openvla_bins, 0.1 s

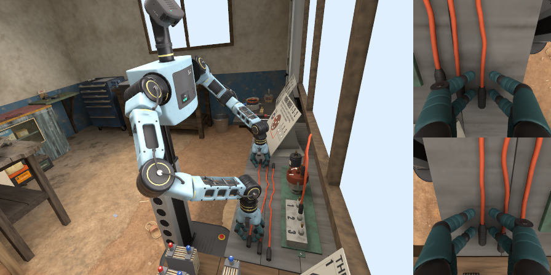R 162 362 796, 12 89 44, 95 3 -31, 22, tips 19 -19 131, 19 19 131, -19 19 131, -19 -19 131. L 301 147 1190, 11 89 44, -95 -4 31, 22, tips 18 19 131, 19 -19 131, -19 -19 131, -19 19 131. Base. Camera 708, -11 -89 -44

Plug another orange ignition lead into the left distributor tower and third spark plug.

128 128 128 128 128 128 26 128 128 128 128 128 128 128 128 128 128 128 128 128 128 128 128 128 128 28 128 128 128 128 128 128 128 128 128 128 128 128 128 128 128
